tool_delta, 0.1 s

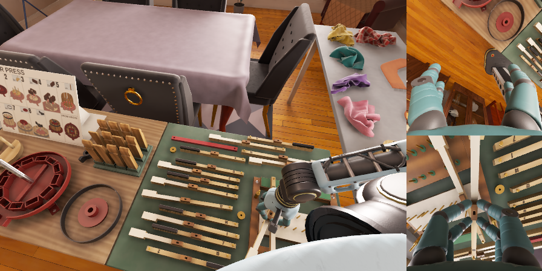R 206 622 184, -1 100 0, -85 -1 53, 7, tips 19 -11 131, 19 12 131, -19 11 131, -19 -11 131. L -489 357 19, 0 100 0, 91 0 41, 112, tips 19 66 131, 19 -66 131, -19 -66 131, -19 66 131. Base. Camera 729, 0 79 61, 100 0 0

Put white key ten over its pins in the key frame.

R468436500501500478493t500506498i500490496m500491496r500509497 L500500500 B500500500
